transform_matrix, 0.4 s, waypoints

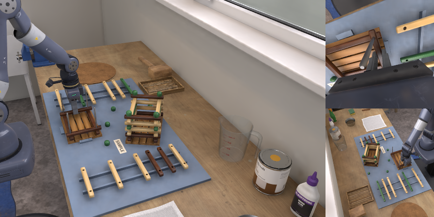R 373 140 52, 1 1 -100, 0 100 1, 15. Base. Camera 237 -1071 794, 36 77 -53, 91 -41 2
matrix: -1.000 -0.002 0.007 0.373 -0.002 1.000 0.006 0.140 -0.007 0.006 -1.000 0.052; gripper: 0.015
base: 0.000 0.000 0.000

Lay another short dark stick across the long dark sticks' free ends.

matrix: -1.000 -0.002 0.005 0.373 -0.002 1.000 0.005 0.139 -0.005 0.005 -1.000 0.051; gripper: 0.027
